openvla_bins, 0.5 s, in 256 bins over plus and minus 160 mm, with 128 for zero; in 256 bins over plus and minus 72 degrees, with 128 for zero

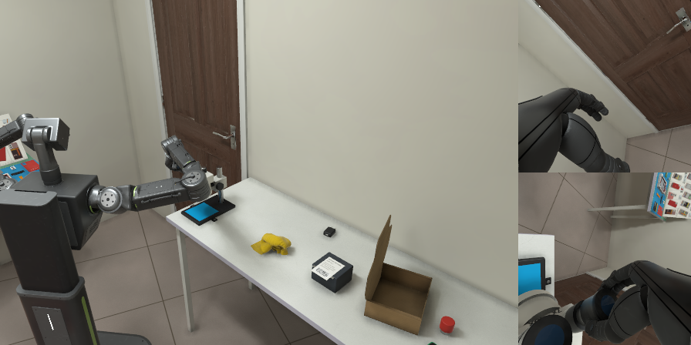R -362 -22 1911, 51 38 77, -86 14 49, 33, tips 13 15 104, 20 60 105, 5 61 105, -9 36 47, -18 35 43. L -922 -155 1939, 11 68 73, -27 72 -63, 64, tips 12 -1 105, 20 -78 105, 5 -78 106, -8 -33 55, -18 -33 49. Base. Camera 1156, 0 -88 -47

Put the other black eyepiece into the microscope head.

133 132 136 128 128 128 57 128 128 128 128 128 128 128 128 128 128 128 128 128 128 128 128 128 128 128 128 128 204 128 128 128 128 128 128 128 128 128 128 128 128 128 128 128 128 128 128
